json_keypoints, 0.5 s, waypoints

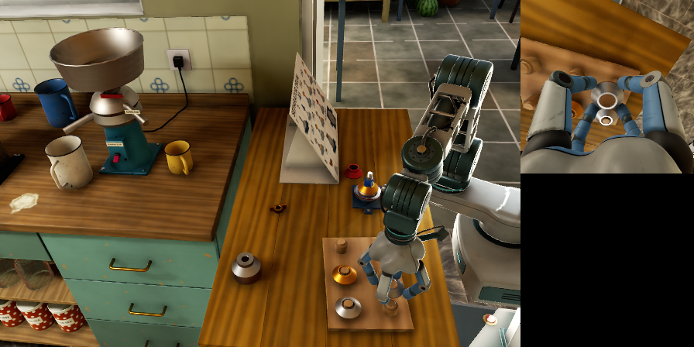R 351 273 938, 0 0 -100, 34 94 0, 55, tips 0 -37 157, 37 0 157, 0 37 157, -36 0 157. Base. Camera 442 922 1769, 21 -75 -63, -97 -22 -7
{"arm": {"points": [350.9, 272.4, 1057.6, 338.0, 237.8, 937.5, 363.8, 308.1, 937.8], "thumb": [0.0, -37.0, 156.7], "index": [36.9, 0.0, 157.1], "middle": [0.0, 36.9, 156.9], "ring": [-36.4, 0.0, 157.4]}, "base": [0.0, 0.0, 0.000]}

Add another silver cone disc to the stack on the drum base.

{"arm": {"points": [369.3, 156.4, 1076.7, 358.8, 128.4, 956.7, 379.3, 184.4, 956.7], "thumb": [0.0, -34.4, 156.4], "index": [30.2, 0.0, 155.5], "middle": [0.0, 31.4, 155.7], "ring": [-29.5, 0.0, 155.8]}, "base": [0.2, 0.0, 0.000]}
